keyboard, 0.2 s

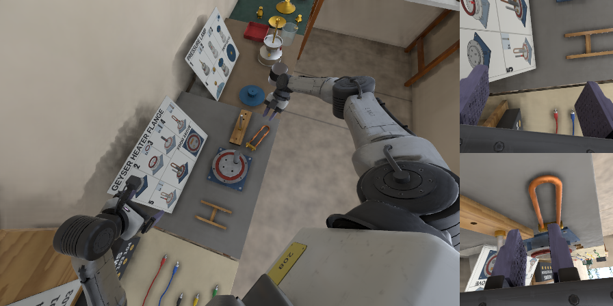R 194 776 504, -35 83 -44, 78 0 -63, 26. L -247 540 47, 17 90 41, 80 12 -59, 94. Base. Head -44 69. Camera 1683, 0 93 36, 100 0 0

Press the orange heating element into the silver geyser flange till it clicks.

R> a1
